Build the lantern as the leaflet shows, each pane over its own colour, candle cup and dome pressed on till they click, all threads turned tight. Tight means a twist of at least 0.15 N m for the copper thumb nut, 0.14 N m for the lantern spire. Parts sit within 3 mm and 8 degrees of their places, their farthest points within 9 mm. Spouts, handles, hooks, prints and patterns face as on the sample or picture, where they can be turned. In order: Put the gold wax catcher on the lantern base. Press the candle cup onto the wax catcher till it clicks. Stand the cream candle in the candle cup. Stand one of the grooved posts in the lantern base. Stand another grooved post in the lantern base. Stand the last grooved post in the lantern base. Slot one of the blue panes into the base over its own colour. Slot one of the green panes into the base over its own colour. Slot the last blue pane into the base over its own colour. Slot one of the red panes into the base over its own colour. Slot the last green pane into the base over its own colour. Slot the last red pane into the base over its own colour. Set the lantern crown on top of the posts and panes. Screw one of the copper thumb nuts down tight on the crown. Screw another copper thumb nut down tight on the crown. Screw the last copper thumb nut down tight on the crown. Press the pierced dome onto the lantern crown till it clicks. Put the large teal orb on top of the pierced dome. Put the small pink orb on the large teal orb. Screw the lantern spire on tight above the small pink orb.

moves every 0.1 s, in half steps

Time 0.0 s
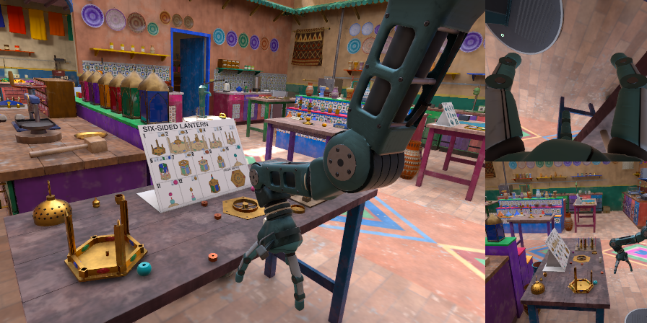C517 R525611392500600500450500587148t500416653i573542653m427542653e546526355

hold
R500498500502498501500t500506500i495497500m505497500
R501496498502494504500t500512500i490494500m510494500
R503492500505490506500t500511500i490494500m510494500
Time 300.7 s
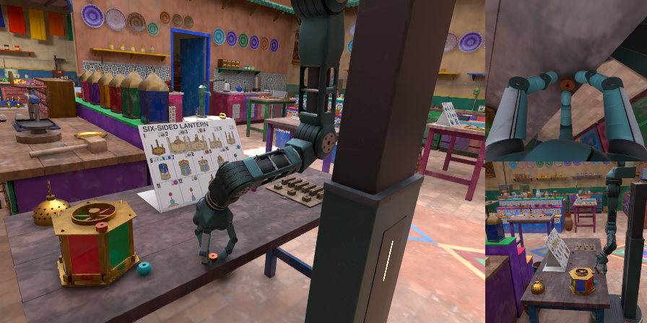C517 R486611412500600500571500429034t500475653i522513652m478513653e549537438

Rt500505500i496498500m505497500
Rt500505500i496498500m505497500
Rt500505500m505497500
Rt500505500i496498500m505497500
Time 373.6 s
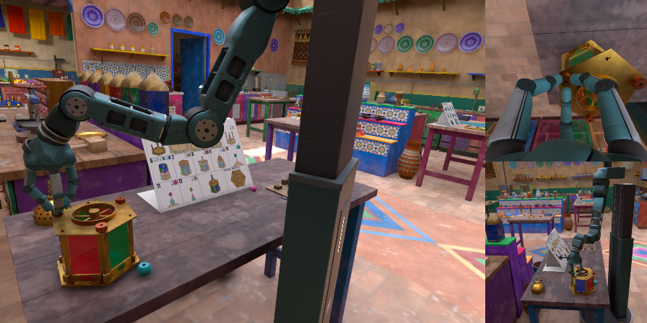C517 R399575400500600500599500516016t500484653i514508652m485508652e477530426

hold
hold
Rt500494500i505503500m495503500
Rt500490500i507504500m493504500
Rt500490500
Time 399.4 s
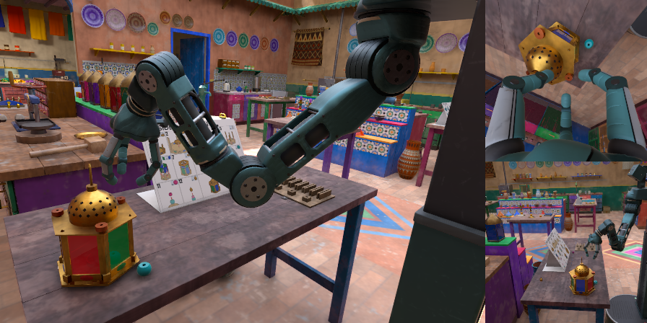C517 R441556397473596501554516417047t500468652i528516653m472516653e506550390

R556592488501518513500
R549596489501516510500
R537598491500516503500
R522602494500518494500
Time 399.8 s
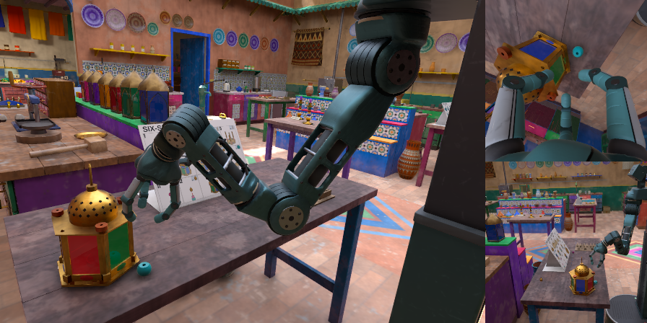C517 R450576395469595505542518411047t500468652i528516653m472516653e524565390

R507602496501520489500
R501594499501518486500
R499574499502514487500
R500550500500508492500
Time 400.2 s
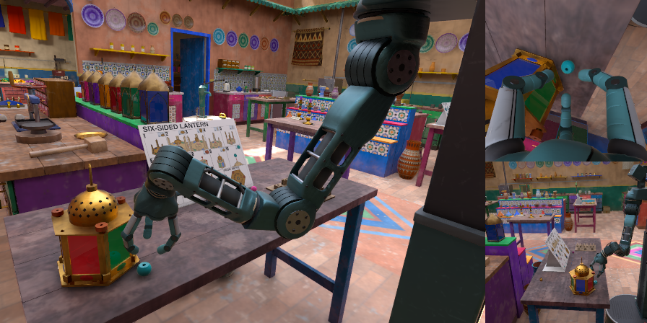C517 R451594395478597509533516407047t500468652i528516653m472516653e528567390

R500526500500504497500
hold
hold
R500500500
hold
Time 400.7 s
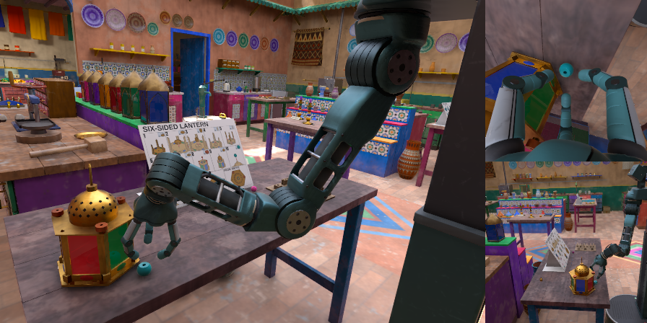C517 R451597395479597509532516407047t500468652i528516653m472516653e528567390

R499506501
R496514501500500497500
R491526502
R488536505
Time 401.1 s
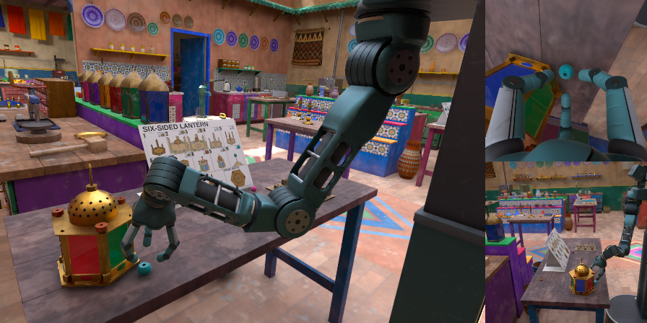C517 R450600395480598509532515407047t500468652i528516653m472516653e528567390

R488540505
R493538504
R494532502
R494524502
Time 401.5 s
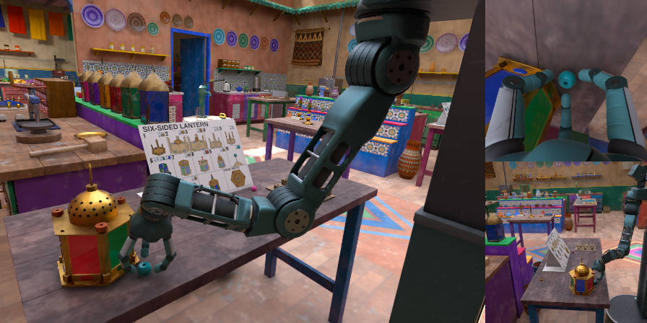C517 R448608396480598509532515407047t500468652i528516653m472516653e528567391

R497514503
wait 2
R500500500
hold
Rt500505500i496498500m505497500
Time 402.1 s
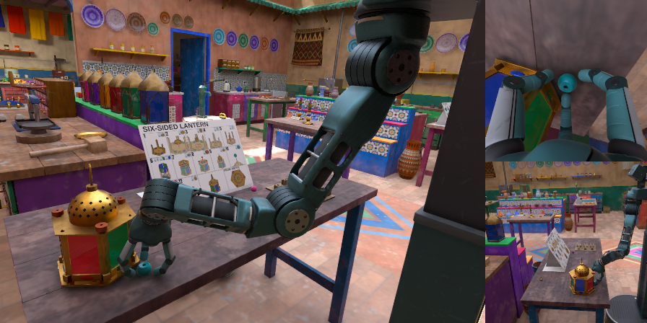C517 R448610396480598509532515407047t500468652i528516652m472516653e528567391

hold
Rt500505500i496498500m505497500
Rt500505500i496498500m505497500
Rt500505500i496498500m505497500
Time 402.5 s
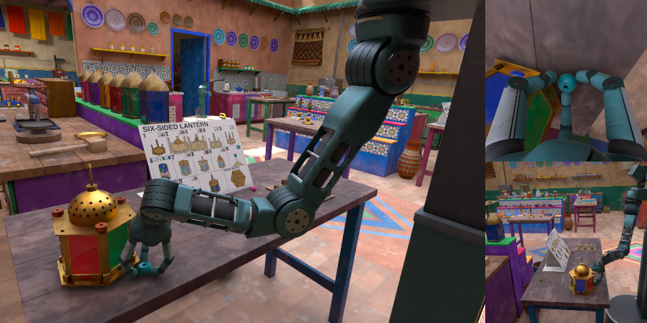C517 R448610396480598509532515407037t500474652i524514652m477513653e528567391

Rt500505500i496498500m505497500
Rt500505500i496497500m505497500
Rt500505500i499500500m501499499
Rt500503499i496497498m505497498
Rt500505497i492495496m509495495
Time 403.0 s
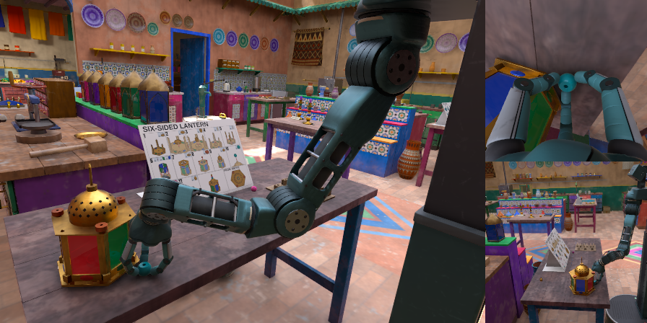C517 R448609396480598509532515407029t500479653i521512653m480511653e528567391

hold
hold
Rm507496497
hold
hold
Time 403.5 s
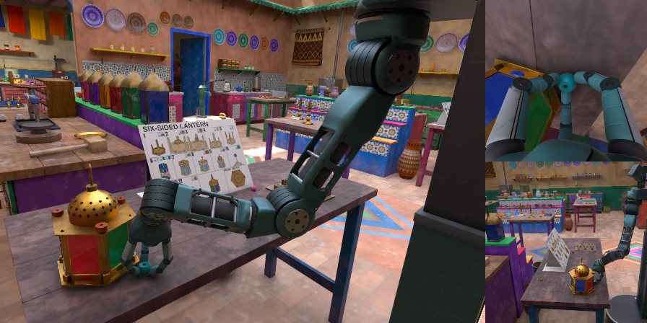C517 R448610396480598509532515407027t500479652i521512652m482511652e528567391

R501488499
R504476499
R507466496
R509460495
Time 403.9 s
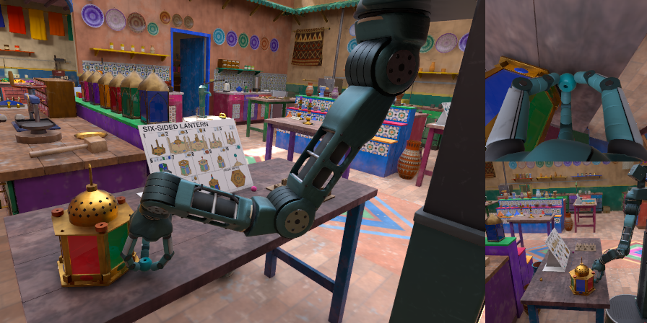C517 R448605396480598509532515407027t500479652i521512652m482511652e528567390

R507454496500498503500
R506448498498496504500
R504432499500490508500
R501416501499486511500
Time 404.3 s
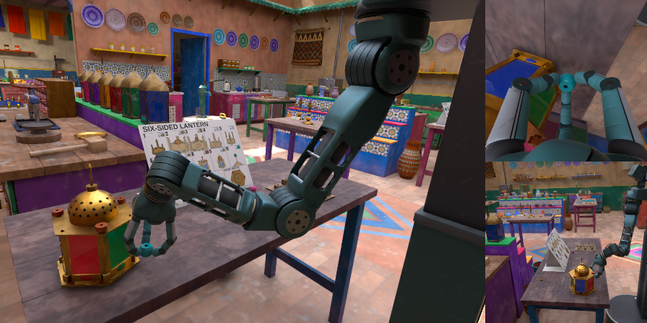C517 R450596395478597508534516407027t500479652i521512652m482511652e528567390

R499404501501484513500
R491398502499484511500
R477398504501482507500
R466402507501484501500
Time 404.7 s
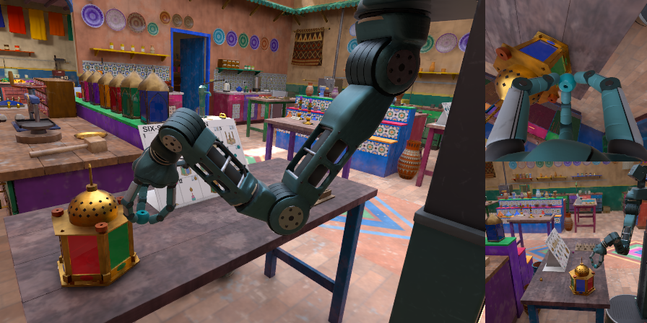C517 R447572396468595505545519413027t500479652i521512652m482511652e523564390

R458406508501484504500
R453408507502484509500
R449410508503484500500
R443412508502484487500
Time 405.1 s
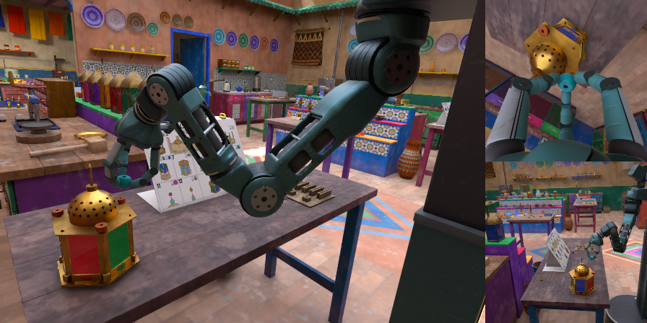C517 R437553397466594502554522419027t500479652i521512652m482511652e509553390

R433418512500484479500
R426430513501484477500
R424452511501484480500
R433478509499484487500
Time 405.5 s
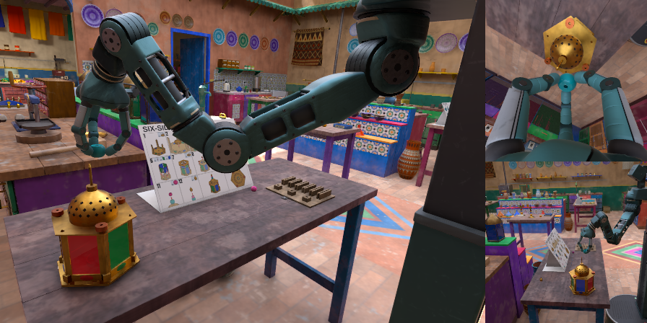C517 R423538399481598500566513426027t500479652i521512652m482511652e492531392

R460504506499490493500
R486520502499494499500
R497518500
R500508500
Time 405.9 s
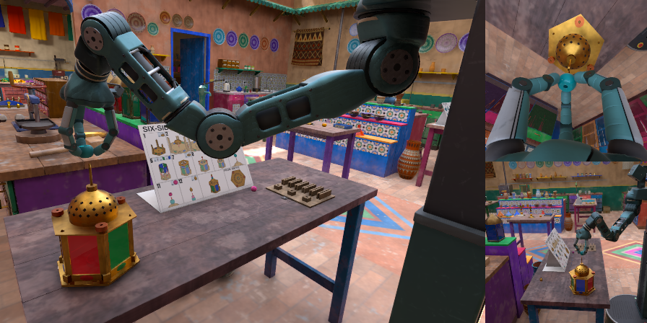C517 R417540400485599498571510430027t500479652i521512652m482511652e490527394

hold
hold
R502506506
R504512513500500503500
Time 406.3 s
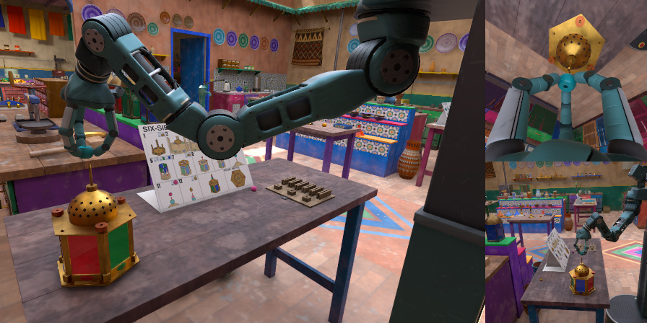C517 R418541401484599498571510430027t500479652i521512652m482511652e490528394

R504516513501500504500
R502514509
R501512501
R500510500
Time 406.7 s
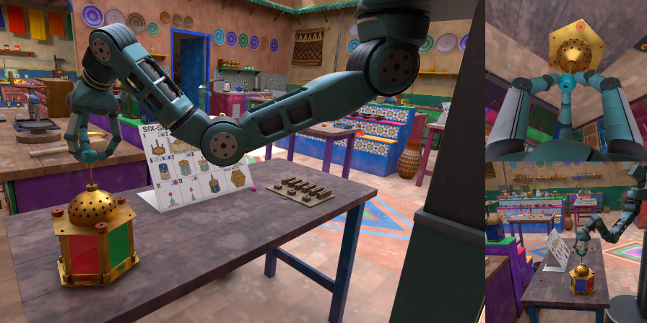C517 R418544403482598499570512430027t500479652i521512652m482511652e492531395

R500512500
R500510500m507497497
R500506500
hold
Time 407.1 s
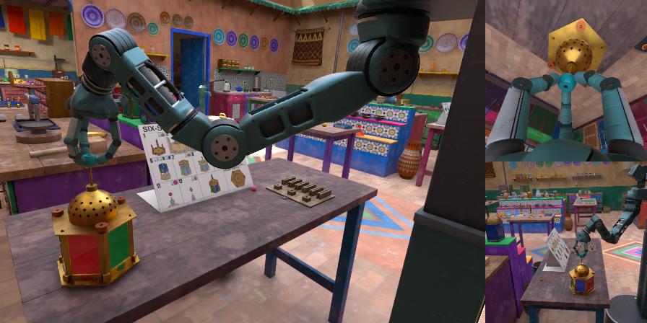C517 R418546403482598499570512430027t500479652i521512652m482511652e492532395

Rm507497497
Rm507497497
R500502500m507497497
R501510501m507497497
R501522501m507497497
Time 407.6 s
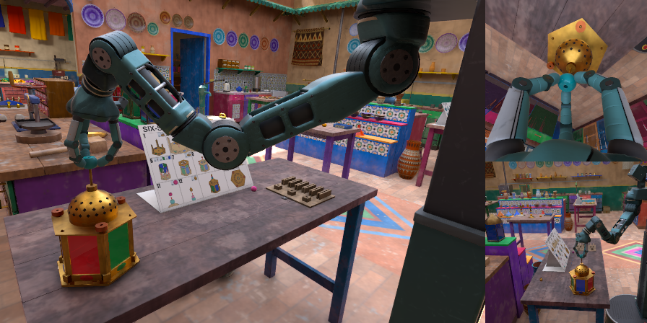C517 R418548403482598499570512430027t500479652i521512652m481511652e492533395

R500530500m507497497
R500536500m507497497
R501534499m507497497
R501528499m507497497
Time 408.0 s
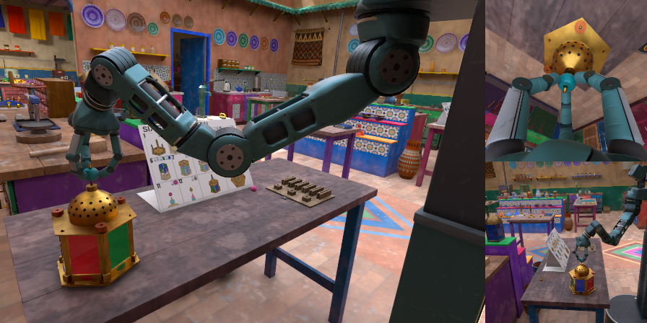C517 R418555402482598499570512430027t500479652i521512652m481511652e495537395

R500522500m507497497
R500516500m507497497
Rm507497497
Rm507497497
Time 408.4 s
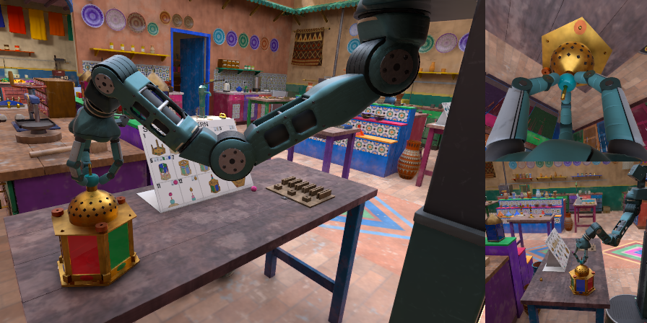C517 R418557402482598499571512430027t500479652i521512652m481511652e496539395

Rm507498497
Rm507498497
Rt500503498i494496497m506498498
Rt500501499i498499499m502499499
Rt500499500i501500500m499500500
Rt500499500i501501500m499501500
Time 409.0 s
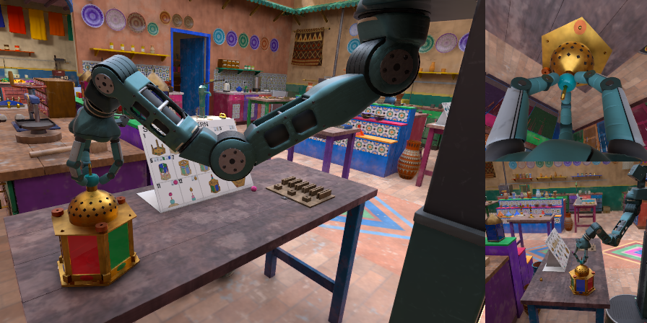C517 R418557402482598499570512430029t500478652i521512652m481511653e496539395

Rt500498500i502501500m498501500
Rt500497500i502501500m498501500
Rt500495500i504502500m495503500
Rt500495501i502501500
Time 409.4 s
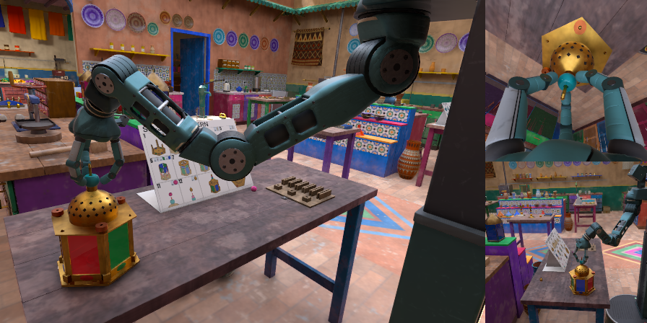C517 R418557402482598499570512430035t500475652i524514653m478513653e496539395

hold
hold
R501498501t500499500
R501488501
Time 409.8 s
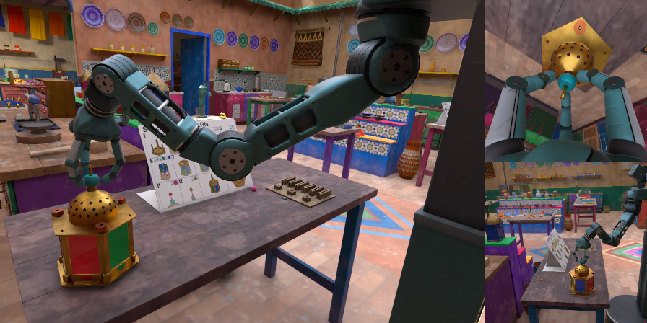C517 R418557403482598499570512430041t500471653i525514653m475515653e496539395

R500472500
R500452500
R500436500
R502430506500504500500
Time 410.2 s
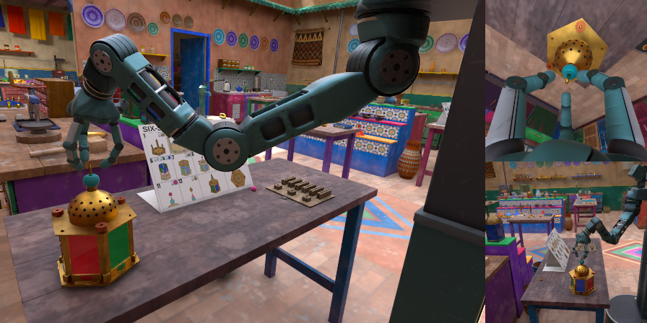C517 R418546403482598499570512430041t500471653i525514653m475515653e493534395

R510436518499508499500
R528472547497512497500
R544510576497516497500
R553532592496518496500
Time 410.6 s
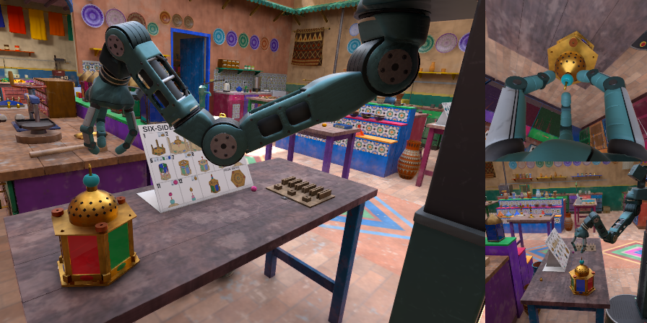C517 R425543414483599499563510423041t500471653i525514653m475515653e492532400

R554532594496520496500
R556532590499520496500
R557532588499518496500
R557532588499518496500
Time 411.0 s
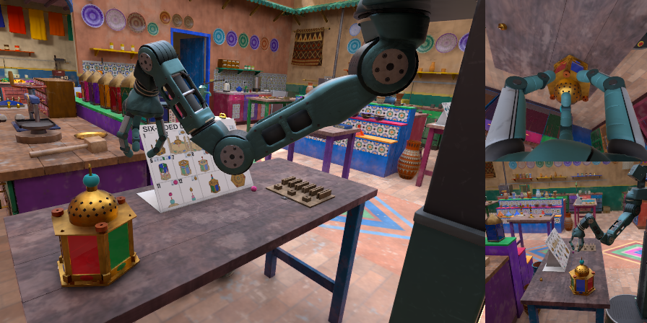C517 R437549433486599499552506415041t500471653i525514653m475515653e498541410

R557534588499518496500
R559534587499518496500
R560534586497518497500
R562536584497518497500
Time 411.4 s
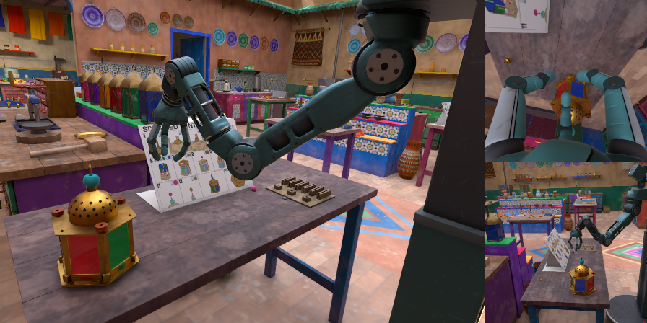C517 R450557452488599499540504409041t500471653i525514653m475515653e505547420

R560536583499518496500
R560536583499518496500
R560536583499518496500
R560536583499518496500
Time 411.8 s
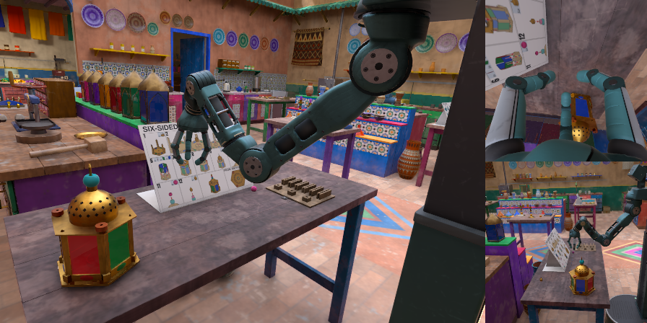C517 R463564469491600499528501404041t500471653i525514653m475515653e514552429

R563538583500518497500
R563536583500518497500
R562536581499518496500
R562536581499518496500
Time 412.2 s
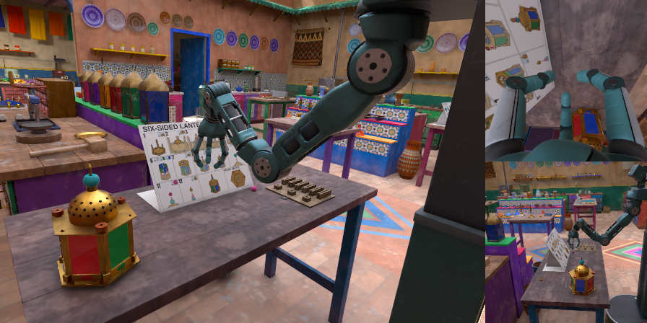C517 R476572487493600499515500401041t500471653i525514653m475515653e522555436

R562538581500518497500
R565536582502518496500
R565536582502520496500
R565534582500520497500
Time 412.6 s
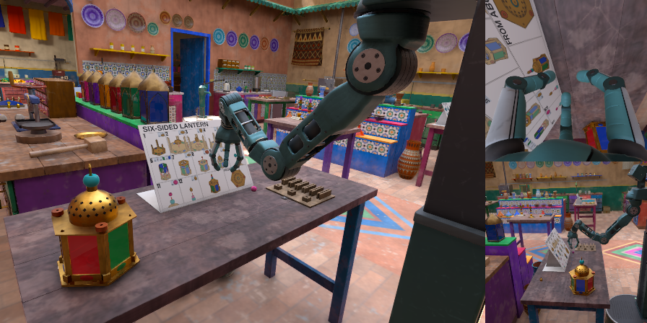C517 R490580504495600499501499400041t500471653i525514653m475515653e529555443

R566534580500518497500
R568532579500518497500
R568532579502518496500
R568532579502518496500
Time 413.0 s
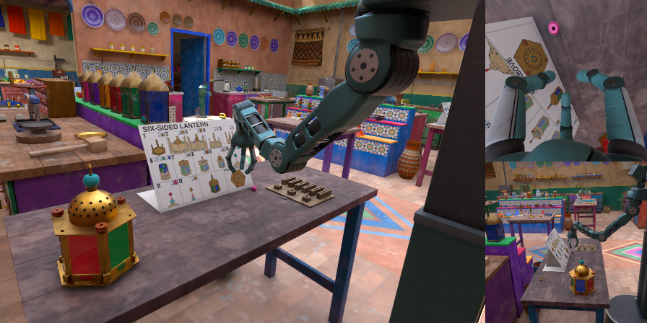C517 R504587522498600499488499401041t500471653i525514653m475515653e535553451

R568532576502518496500
R559536566503518497500
R547542552501516499500
R525540528501510499500
